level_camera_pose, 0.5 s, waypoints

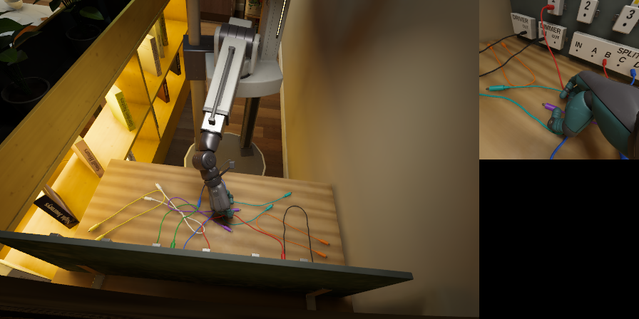R 56 873 390, 46 89 4, 9 0 -100, 8, tips 18 29 104, 18 67 105, 7 36 86, -9 31 78, -18 32 70. Base. Camera 899, 8 81 58, 100 -9 0
R514718347546589504509500400008t500500500i500500500m500500500r500500500l500500500 B500500500

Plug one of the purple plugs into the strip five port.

R518726348546589505511500401008t500500501r500500499l500500501
